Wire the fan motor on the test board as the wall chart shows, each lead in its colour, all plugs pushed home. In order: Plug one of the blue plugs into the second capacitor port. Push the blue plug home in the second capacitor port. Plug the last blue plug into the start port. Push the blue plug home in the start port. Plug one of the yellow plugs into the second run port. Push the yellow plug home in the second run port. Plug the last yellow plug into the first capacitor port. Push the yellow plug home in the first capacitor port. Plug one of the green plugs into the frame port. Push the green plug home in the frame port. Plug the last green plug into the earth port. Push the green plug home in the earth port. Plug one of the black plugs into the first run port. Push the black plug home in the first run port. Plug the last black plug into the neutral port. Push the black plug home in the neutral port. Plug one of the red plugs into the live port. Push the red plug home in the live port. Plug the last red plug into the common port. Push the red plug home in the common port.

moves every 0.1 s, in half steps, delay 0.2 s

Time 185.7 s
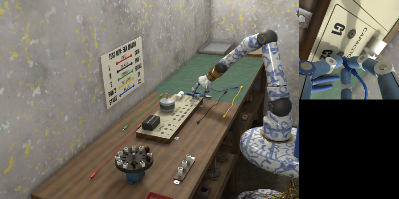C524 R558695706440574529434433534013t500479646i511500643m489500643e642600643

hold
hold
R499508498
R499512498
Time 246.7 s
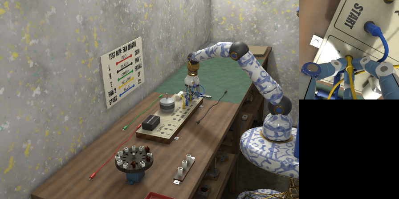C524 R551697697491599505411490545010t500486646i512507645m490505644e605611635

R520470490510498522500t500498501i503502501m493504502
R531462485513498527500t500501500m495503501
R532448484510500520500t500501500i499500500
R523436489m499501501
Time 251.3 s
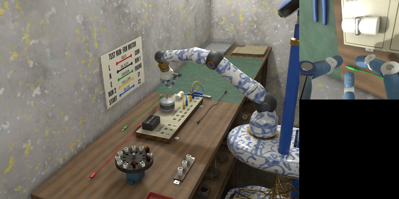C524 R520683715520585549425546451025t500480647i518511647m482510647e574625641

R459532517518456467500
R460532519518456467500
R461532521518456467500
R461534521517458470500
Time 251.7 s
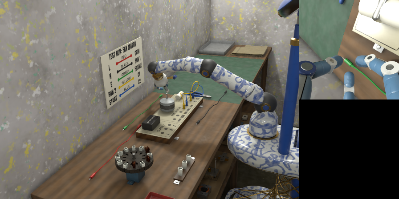C524 R511690719522573565457567439025t500480647i518511647m482510647e567635639

R466534521513466476500
R469534519510476484500
R477530518505488493500
R486524513
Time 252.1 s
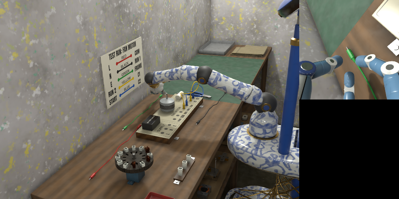C524 R504697724517562576486578439025t500480647i518511647m482510647e563643639

R494514510
hold
R500500500
hold
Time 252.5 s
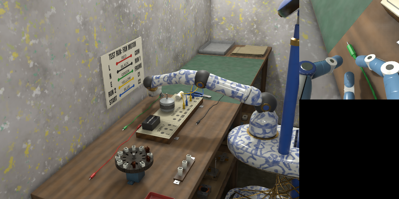C524 R502700726516562577487579440025t500480647i518511647m482510647e562648641

R501500502
R508506516500498500500
R515514531500496500500
R516524537
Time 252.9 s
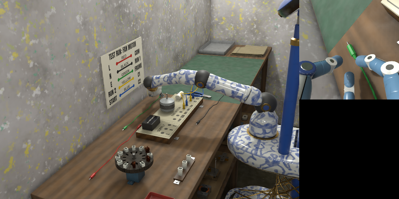C524 R502701727516562577488579440025t500480647i518511647m482510647e562647641

R510532535500498500500
R504532527
R501522515
R501514506m499501500
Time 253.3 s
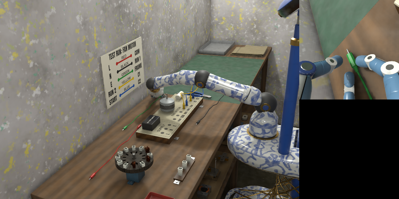C524 R504706734515561578489579440025t500480647i518510647m483510646e562650645

Ri501502501
Rm498504501
Ri501505502m497506502
Ri489497501m510497501
Ri482493492m517493493
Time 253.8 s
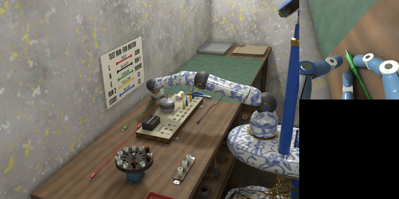C524 R504707735514561578489579440022t500480647i517507646m484507645e562651645

Ri484494492
Ri489499494m511499494
Ri489502496m510502496
R500498500i489502495
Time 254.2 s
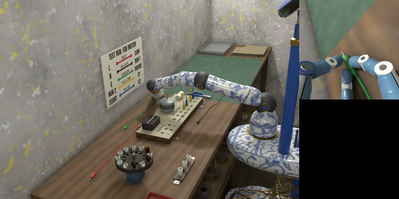C524 R504708735515561578489579440013t500480647i512502645m489502644e562651645

Ri489501495
hold
hold
hold
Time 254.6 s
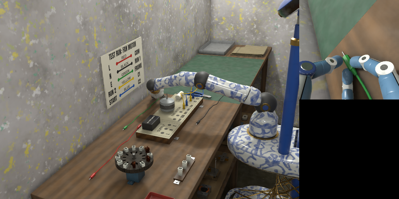C524 R504708735515561578489579440014t500480647i512503645m489503644e562651646

Ri480494488m519493489
Rm519493488
hold
Ri480497489m518497490
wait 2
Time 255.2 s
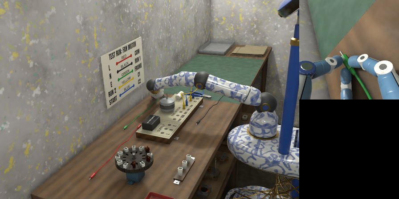C524 R504708735515561578489579440013t500480647i512500644m490500643e562651645

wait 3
R492478488498498505500
R483454473497494512500
R474424450495488522500
R464404435491484533500
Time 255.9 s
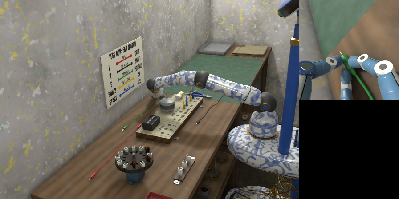C524 R502704733510563577487578439013t500480647i512500644m490500643e563646643

R461392428490482540500
R458392427489480543500
R457396425488480544500
R458398422488480544500e561426464
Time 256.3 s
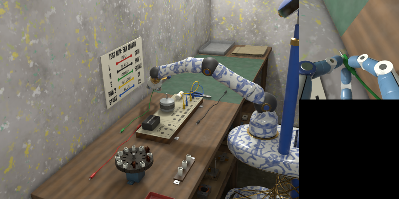C524 R494683718483566573475569432013t500480647i512500644m490500643e573625634

R456400421489478545500
R456400421490478545500
R456402421489480543500
R454406418489478543500
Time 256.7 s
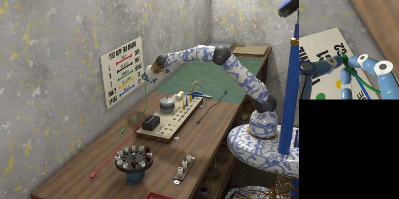C524 R484661701451561563466553422013t500480647i512500644m490500643e586611627

R451408417489478545500
R451410417489478545500
R450412415490478545500
R449414412490478545500
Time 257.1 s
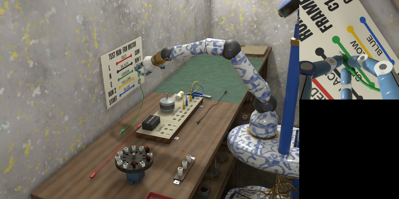C524 R473641683426545549464535414013t500480647i512500644m490500643e594604624

R448416410490478545500
R447420408489480541500
R449420407476486529500
R452418405463490516500
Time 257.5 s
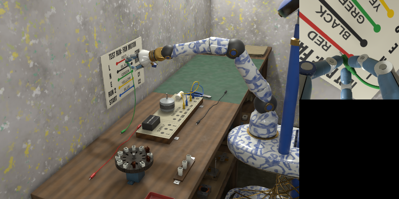C524 R462622664409522534469518407013t500480647i512500644m490500643e595604618

R463418405456492510500
R470422397455492508500
R479426388456492506500
R490428387458492505500
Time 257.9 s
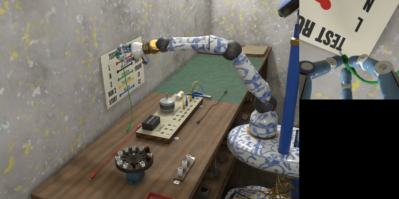C524 R453605642405522522475487404013t500480647i512500644m490500643e591606620

R504432383456492506500
R514440380456492506500
R529446380456492506500
R542454380456492506500
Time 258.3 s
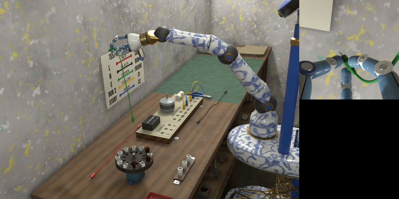C524 R453591617403524510480457412013t500480647i512500644m490500643e587609615

R556460382457492507500
R564470385459492506500
R574478387460492504500
R580486389461494503500
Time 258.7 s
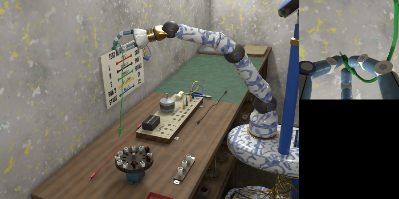C524 R464583592402521497488431429013t500480647i512500644m490500643e598603608

R582498390468502498500
R583510391474510492500
R580534399481518489500
R573560416484522485500
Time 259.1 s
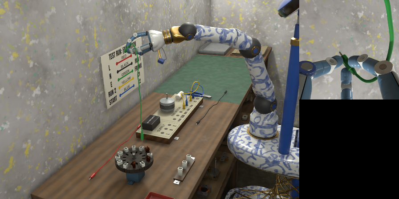C524 R481583568402520493486416448013t500480647i512500644m490500643e612598602

R552592451484522485500
R529616486484522485500
R517628516484522485500e517500490
R515626535486522485500
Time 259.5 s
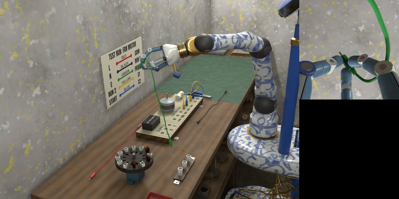C524 R493601558405530504471412462013t500480647i512500644m490500643e619597597

R524620550485522483500
R532614562483524484500
R538606570482526482500
R542598578480526481500
